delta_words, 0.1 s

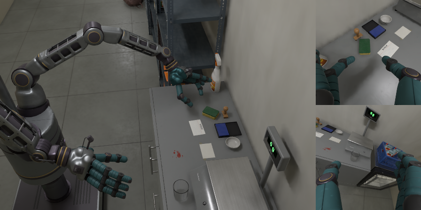R -195 1100 742, 92 39 -5, 14 -43 -89, 202, tips 0 -119 232, 37 116 235, 0 116 235, -37 116 235. L 192 1312 1440, 57 71 -42, -59 0 -81, 100, tips 0 66 232, 37 -164 206, 0 -63 234, -37 -164 206. Camera 1426, -3 69 72, 100 4 0

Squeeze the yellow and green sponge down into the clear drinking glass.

R left 1 tipaway 0 L right 14 down 10 near 3 tipaway 3 ccw 1 tipright 1 open 1t500500500i500500501m500499500r500500501
